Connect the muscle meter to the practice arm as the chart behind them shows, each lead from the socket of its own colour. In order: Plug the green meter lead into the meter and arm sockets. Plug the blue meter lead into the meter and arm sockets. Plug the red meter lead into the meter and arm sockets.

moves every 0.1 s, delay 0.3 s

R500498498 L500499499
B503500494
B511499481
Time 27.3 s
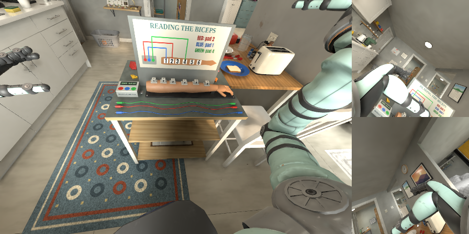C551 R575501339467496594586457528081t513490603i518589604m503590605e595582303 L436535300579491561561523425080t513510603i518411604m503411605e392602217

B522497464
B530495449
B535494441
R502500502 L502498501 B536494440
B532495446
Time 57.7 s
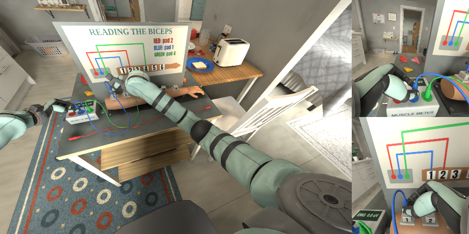C551 R433591358423564494490497599002t513529605i513550606m505538552e532590305 L397604338561563547558505419002t513472604i513452606m506462553e381582224

R501503500t502526487i505473486 L501503499t503471487i505529485
R501506500t502528485i505471484 L501507500t503471486i506530484
R500509500t502528486 L501509500
R500509500 L501509500
R500510500t502527486 L501511500i506530483
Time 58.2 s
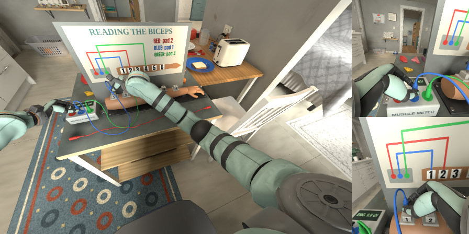C551 R433591359423564494490497599000t513531604i513550606m505538552e532590305 L397605338561563547558505419001t513471604i513452606m506462553e381582224

R500511500 L501512500
hold
hold
hold
R499503501 L502503500
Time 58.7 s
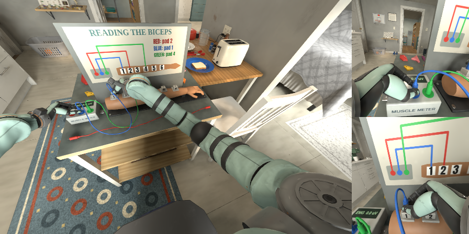C551 R433594359423563494490497599000t514531604i514550606m505538552e531591305 L396608339562563548558505419001t515470604i514451606m506462553e381584225

R499500501 L502500500
R500497500 L502497500
R500495500t501521491i504478490 L502495500t502479491i505525488
R501495500t501508498i501492498 Lt501492498i501509498
Rt502500500i501501500 Lt501500500i500499500
Rt502500500i501502500 Lt501501500i500499500
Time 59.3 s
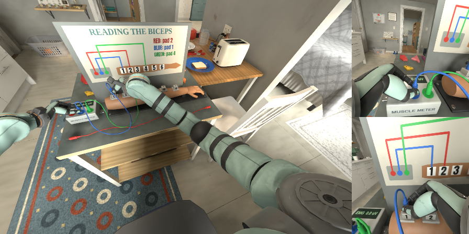C551 R433593359423564494490497599000t513531604i514549606m505538552e532591305 L397607338561563547558505419001t513470604i513451606m506462553e381583224

Rt501499500i500502500 L502497499t501501499i500498499
Ri500502500 Lt501501499i500498499
Rt501495499i500505499m500500501 Lt501505500i500494499m500500501
Rt500491499i499507499m500500502 Lt500509500i500490499m500499503
R501499499t500493500m500499506 Lt500507501i500493500m500501504
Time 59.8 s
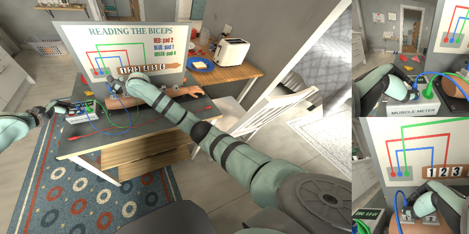C551 R433592358423564494490497599005t513528605i514552606m505538552e532590304 L397606338561563547558504419004t513473604i513449607m506462553e381583223

Ri499503500m500500505 Lt499503500i500497500m500502506
R502498499m500500505 L501498499m500501506
R505495499m500500502 L499496498i500501500
R510491500m500500502 L497493496m500500503
R519486500500500498500m500500502 L495490493500500501500
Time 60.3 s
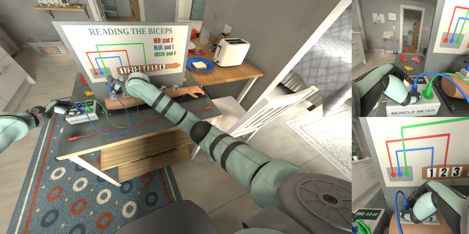C551 R433592358423564494490497599015t513520604i513558605m505537556e532590304 L397606338561563547558505419016t513480604i513440605m506462556e381583224

R529481501501500496500e519495509 L492487490499500502500
R542480501502499490500 L493485488497500506500
R554480502503498484500m500500501 L497486487495501510500
R562481502504497480500 L503489486491502516500
R565482502505497477500 L506491486488502521500
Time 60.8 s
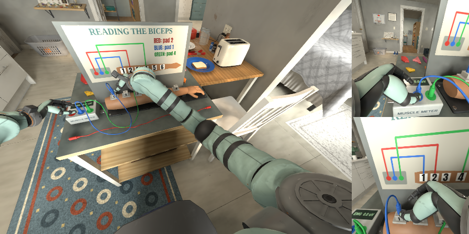C551 R439588358425566494490497599016t513519604i513559605m505537560e538590307 L395604336561564547558505419015t513480604i513441606m506463562e379580221

R566482503505497476500m500500501 L508491486487502523500
R566483503504497476500t500502500i500498500 L510493486487503523500t500499501i500502500
R565487503504497475500t500507499i501494499 L510495486487503524500t500495499i500507498
R564493503504497475500t500502500i500499500 L510497487486503524500t500499500i500502500
R562506504505497475500t500507498i501493498 L509500487486502524500
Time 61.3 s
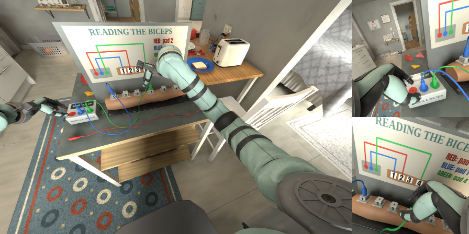C551 R474579361454589500484493599016t513520604i513559605m505537562e556583314 L394599327537587532554508416015t513480604i513441606m506464562e375570220

R560518505505497474500t501515496i502485496m500500497 L510503488486502524500
R559527505505498473500t499498501i499502501m500499500 L510505488486503524500
R558531506505498473500m500500501 L509506489486503524500
R558532506505497473500 L509508489486502524500
R557532505505497474500 L510508488486502524500
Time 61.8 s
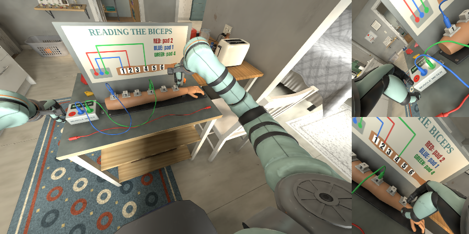C551 R510580364498600508476492597002t513529603i514550603m505537562e577575314 L397599320495600507546509412012t513478604i513443605m506464562e376563229

R555532504505498475500i500501500 L509508489487502522500
R551529504505498477500 L508507490488502519500
R538521503504498482500 L506505492491502514500
R523513501502499488500 L503503495495501509500
R511505500
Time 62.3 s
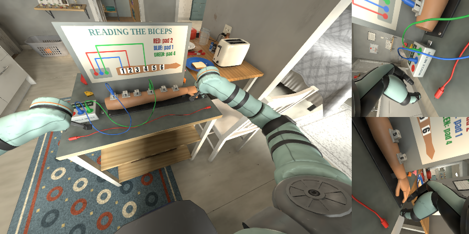C551 R542598368544588519468496595012t512522605i513556606m505537563e595577304 L400603313452587484539505408012t513478604i513443606m506463562e382564241

R503500499 L500500498
hold
hold
hold
hold
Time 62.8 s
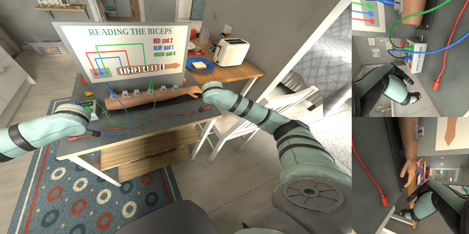C551 R555605369560577523465499594012t512522605i513556605m505537563e602576300 L401605311440577478537502407012t513478604i513443606m506463562e384565245

R499498499 L500499499
L499499498
L499499498
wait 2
R499503499 L500503499
R499509499 L500509499
R500516499 L500517499
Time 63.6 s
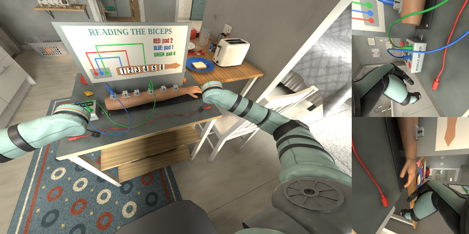C551 R555605369560577523465499594012t512522605i513556605m505537563e601577300 L401605311440577478537502407012t513478604i513443606m506463562e384565244

R500522499500499500500 L500522499
R500523499 L500523499
R500521499 L500521499
R499516498 L500515499
R500511498 L500510499
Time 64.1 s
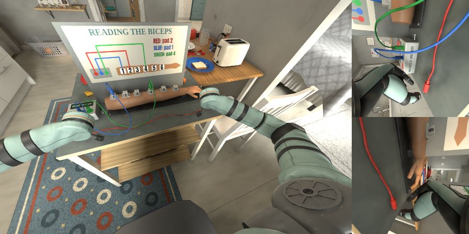C551 R555614369560577523465499594012t512522605i513556605m505537563e601580299 L401614311440577478537502407012t513478604i513443606m506463562e385569244

R500505499 L500506499
R500502499 L500502499
Rt501500500
hold
Lt501500501
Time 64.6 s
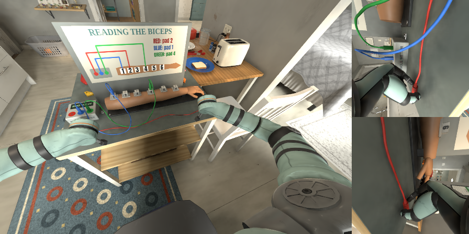C551 R555621369560577524465499594012t512522605i513556605m505537563e600583298 L401621311440577478537502407012t512478604i513443606m506463562e386573244

hold
Rt502504500i500497500 Lt501499501i500504500
Rt501506500i500495500 Lt501495500i500506500
Ri500494500 Lt501494500i500506500
Rt502507500i501494500 Lt501493500i500507500
Rt501506500i501493500 Lt501494500i501507500
R500500499500500500500t501506499i501492499 Lt501494499i501508499
Rt501503499i501491499 Li501508498
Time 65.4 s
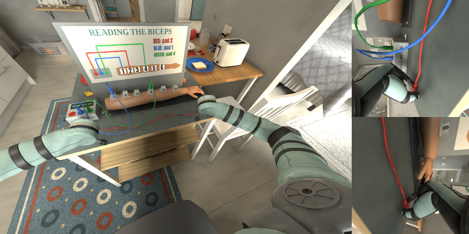C551 R554621369560577524465499594007t511526605i512554606m505537563e600583298 L401621311440577478537502407007t511475605i513447606m506463562e386573244

Rt501509497i502488496m500500499 L500500498499500500500t502487495i503515494m500500498
Rt502517494i503481492m500500497 Lt503480492i504523490m500500497
Rt503523490i505475488 Lt503478490i505525488
R501499498m500500497 Lt503479491m500500497
R500496498m500500497 L501498498
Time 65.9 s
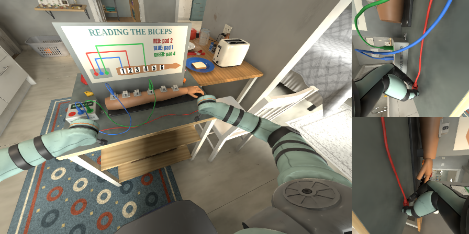C551 R554621370560577524465498594002t512530605i513551607m505537562e600583298 L401621311439577478537502407001t512471605i513450606m506463562e387573244

R499490499 L500493498m500500497
R497479499500500502500t502516494i503483493m500500497 L500485499500500499500t503482493i504521491
R491470498499501504500t502510497i502488496e497490508 L500480500501500498500t502488496i503515495m500500497
R478463497497501510500m500500498 L498476501503500493500t502490497i502513496
R465459496495501516500m500500498 L495475503504500488500m500500498e489481492
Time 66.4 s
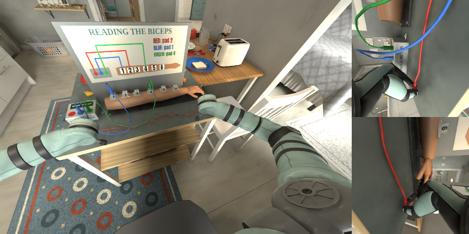C551 R554619369560577524465498594000t512531604i513550606m506537558e600583298 L401620311440576478537502407000t512470604i513451606m506463557e386573244

R455456495494502521500t501512496m500500498 L492474506506500482500m500499498
R451455495494502523500t501513496i502487496m500500498 L491474508509500477500
R449455495494502524500m500500498 L490475508510501474500t502487495i503515494
R449455495493502524500t502515495i503485495 L490474508510501473500t502484494i503517493
R450455495493502524500t502513496i502487495 L490475509510500473500t502482493i503518492
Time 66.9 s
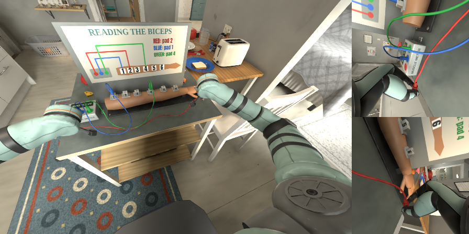C551 R539600368540590517467497594001t512530605i513550606m506537555e594579305 L399608313454587483537501407001t512471605i513451606m506463554e381565240

R450458495493502524500t502515495i502485494 L490477509510500473500t503480492i503520491
R447468495494502525500t502517494i502483493 L489482509510501472500t503478491i504521490
R444480494494502525500t503519492i504481492 L489488510511501473500t504477491i504522490
R441494494493502525500t503521491i504479491 L489495511511500473500i503523489
R438505494494502526500t504523490i505477490 L488499512510500473500
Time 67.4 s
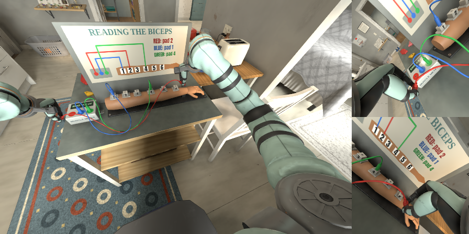C551 R510577365496600503473496596001t512530605i513550606m506537553e576572315 L396596319502600501536500407001t512471604i514452606m506462553e375559227

R437511494494502526500 L489502512510500473500
R437513494494502525500 L490504512510500474500
R440514495495502524500 L491505511509500478500
R446515497495502522500 L493507511507500483500
R461516502497502516500 L495509512504500490500t505481493i503519492
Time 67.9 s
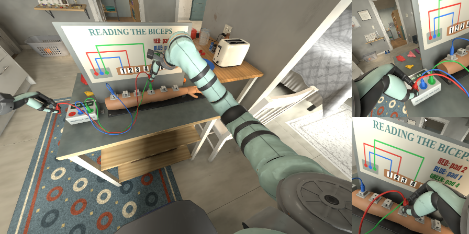C551 R475574361451587491478498598000t512531605i513550606m506537553e557579315 L392593326551584519535499406001t511471604i514452606m506462553e375566222

R477516507499502510500 L497510512502500495500t505483494i503517493
R490513509 L499507508t505480492i503519491
R498509507 L500504504t505478491i502522490
R501504503t503519492i504480491 L501501501500499501500t505480492i500520491
Rt502513496i503486495 Lt505487496i502513495m500500499
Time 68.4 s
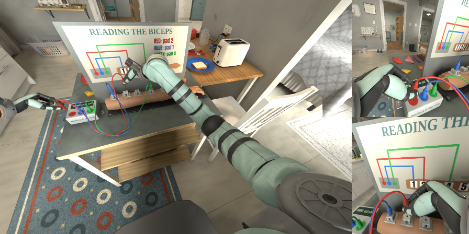C551 R448581361426565485481501598000t512531604i513550606m506537553e542588309 L388597333572564526534500406001t512471604i516452606m506462553e380577228

Rt502511497i502488496 L501498499t504489497i502511496
hold
Rt502512496
Lt502488496
L502497500
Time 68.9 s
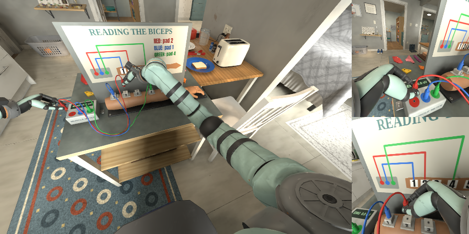C551 R447584363425565486482500598001t512530605i514550606m506537553e541588309 L387599335572564527535500406002t513471605i514451606m506462553e381577229

R503498499 L503497500
hold
hold
hold
hold
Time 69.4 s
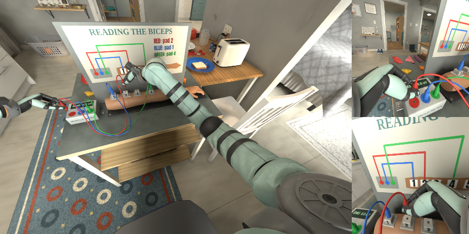C551 R447584363425565486482500598001t512530605i513550606m506537553e541588309 L388599335572564527535500406002t514471605i514451606m506462552e381577229

R499506499499500501500 L503505499501500499500
R498512498497500501500 L504511499502500498500
R498508498498500501500 L503508499
Lt500488496
hold
hold
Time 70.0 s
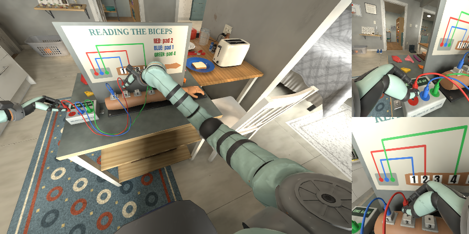C551 R446588363424564484482502598001t512530605i513550606m506537553e541589308 L388602335573563528535501406002t514471605i514451606m506462552e382580229

hold
hold
R502499500 L501499499
R502500500 L502500499
R502502499 L502501499
R502503499 L501502499
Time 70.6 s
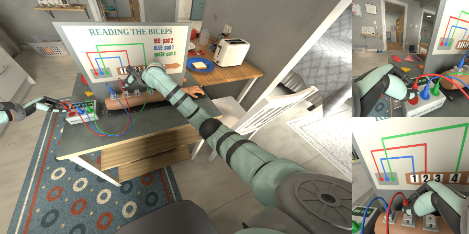C551 R446588363424563485482502598001t512530605i513550606m506537553e541590308 L388602335573562528535501406002t512471605i513451606m506462552e382580229

R502503499 L501502499
R501502499 L501502499
hold
hold
hold
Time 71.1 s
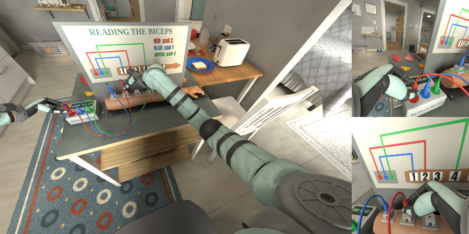C551 R446590363424563485482502598001t512530605i513550606m506537553e541591307 L388604335573562528535501406002t512471605i513451606m506462552e382581229

Rt501513496
R501501499t502519493i503482493 L502501500t502483494i503517493m500500501
R501505499t503524490i505477490 L502504500t503478491i504522490
R501507499t503526487i505474487 L501507499t503475489i504525488
R501509499t503529486i506472485 L501509500t502473487i503527486
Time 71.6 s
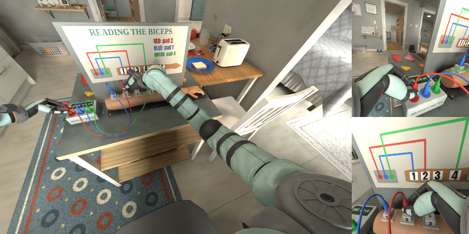C551 R446590363424563485482502598001t513530605i513550606m506537553e541591307 L388604335573562528535501406002t513471605i514451606m506462552e383581229

R500509499t503529485i506470484 L502509500t503470485i506529484
R500511500 L502510499
R500511500 L501510500t502471486
Lt502472486
hold
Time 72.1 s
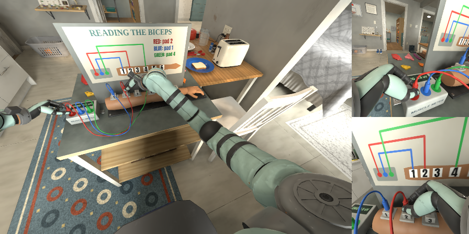C551 R446593364424563485482501598000t513531604i514550606m506537553e541592307 L388607336573562529535502406001t514470604i514451606m506462553e383583231

hold
R500503500 L501503500
R500499500 L501500500
R500497500 L502497500
R500495499t502522490i504476489 L502494499t501478490i504523489
R501495499t501508497i501492497 Lt501492498i502508498
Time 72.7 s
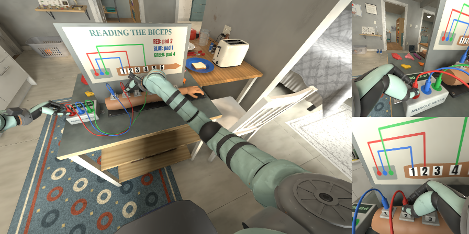C551 R446594364424563485482501598000t514531604i514550606m506537553e541593307 L388608336573562529535502406001t514470604i513451606m506462553e383584231

R501495499t501500500i500501500 L501495499t501500500i500499500
Rt502500500i501502500 Lt501501500i499499500
Rt502499500i501502500 L502496499t501501499i499499499
Rt501499500i500502500 Lt502502499i500498499
Rt501495500i500505500m500500502 Lt501505500i499495500m500500501
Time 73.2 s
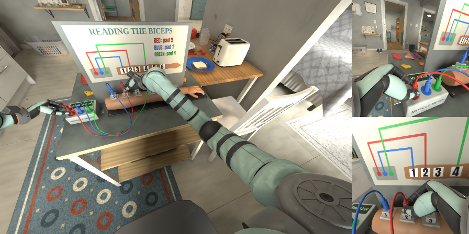C552 R446593363424563485482502598002t512529605i513550606m506537553e541592306 L389607335573563528535501406002t512471605i514451606m506462553e383582229

Rt500492499i499507499m500499505 Lt500508500i499491499m500499503
Ri499505499m500500505 Lt499506501i499493500m500501505
Rt499496500m500500505 Lt499503500i500497500m500501503
Rm500500505 Lm499501505
Lm499500504
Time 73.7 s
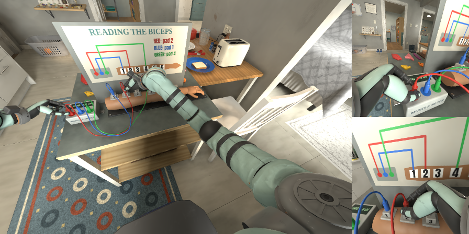C551 R446592363424563485482502598008t514526605i514555606m506537554e541592307 L388606335573562528535501406009t514475604i513446606m506462554e383582229

R502498499 L501498499m500500504
R505496500 L499496498m500500502
R508493500 L495492497
R513487500 L491486494m500500501
R519480499 L487480490
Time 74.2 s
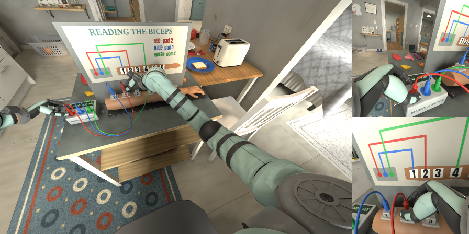C551 R446592363424563485482502598015t513520605i513559605m506537561e541592307 L388606335573562528535501406015t513480604i513441606m505463561e383582229

R523473493m500500501 L487473483
R525469487 L489469477
R527467479 L494467469
R527467471 L498467463
R527471463 L503471456
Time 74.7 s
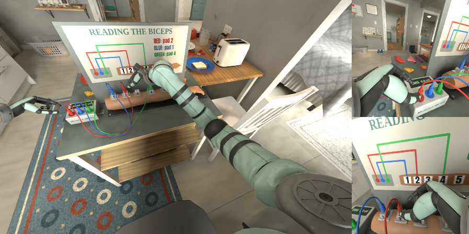C551 R454584362424563485482502598015t513520605i513559605m506537562e547591308 L383598330573563528535501406015t513480604i513441606m505463562e380578225

R526477457 L508476452
R525481455 L510480451
R523484458e517499499 L511483454500501499500
R517488469 L510488466
R510493481 L506492479
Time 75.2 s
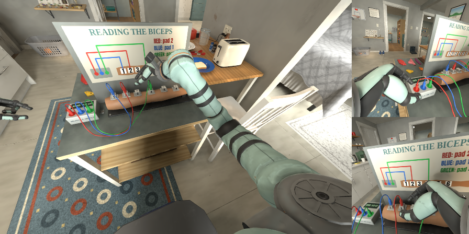C551 R467569348424563486483501598015t513520605i513559605m506537562e559590310 L382584312572563529536501407015t513480604i513441606m505463562e373568203

R505496491 L503496490
hold
hold
hold
hold
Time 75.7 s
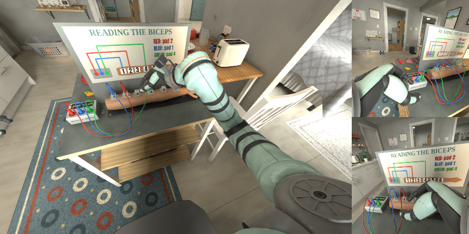C551 R476563332424563485482502598015t513520605i513559605m506537562e565589310 L386577294573562529536501407015t513480604i513441606m505463562e372561188

hold
L501499498
L500499498
hold
hold
hold
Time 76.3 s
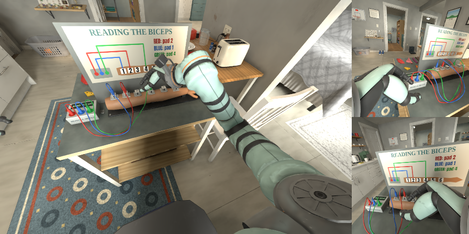C551 R476563332424563485482502598015t513520605i513559605m506537562e565589310 L386578294573562528535501406015t513480604i513441606m505463562e373561187

hold
hold
hold
hold
hold
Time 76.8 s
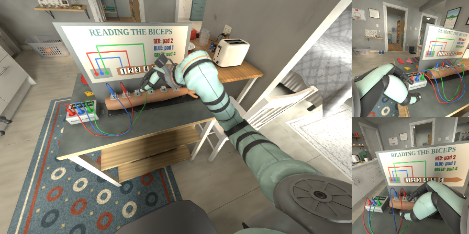C551 R476563332424563485482502598015t513520605i513559605m506537562e565589310 L385578294573562528535501406015t513480604i513441606m505463562e373562187

hold
hold
hold
hold
hold
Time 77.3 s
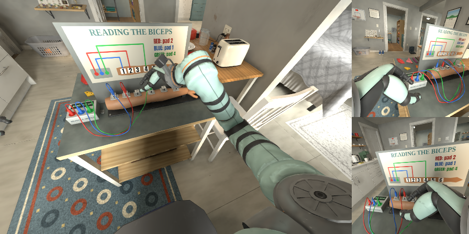C551 R476563332424563485482502598015t513520605i513559605m506537562e565589310 L385578294573562528535501406015t513480604i513441606m505463562e373562187

done
